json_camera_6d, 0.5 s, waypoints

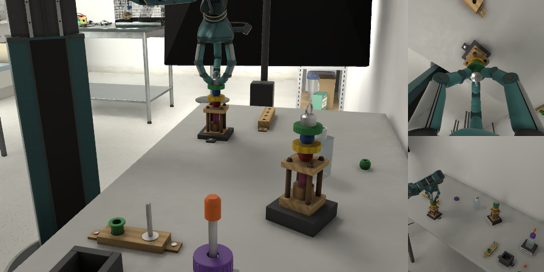R 32 -156 1086, 2 94 33, -13 33 -94, 22, tips 0 -19 153, 17 10 153, -16 9 154. Base. Camera 372, -1 -94 -33
{"arm": {"position": [0.032, -0.156, 1.086], "rotation": [0.991, 0.029, -0.130, -0.132, 0.327, -0.936], "gripper": 0.022, "thumb": [0.000, -0.019, 0.153], "index": [0.017, 0.010, 0.153], "middle": [-0.016, 0.009, 0.154]}, "base": [0.000, 0.000, 0.000]}

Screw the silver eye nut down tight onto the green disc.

{"arm": {"position": [0.031, -0.154, 1.086], "rotation": [0.754, 0.206, -0.623, -0.656, 0.255, -0.710], "gripper": 0.004, "thumb": [0.000, -0.009, 0.148], "index": [0.005, 0.003, 0.146], "middle": [-0.004, 0.002, 0.146]}, "base": [0.000, 0.000, 0.000]}
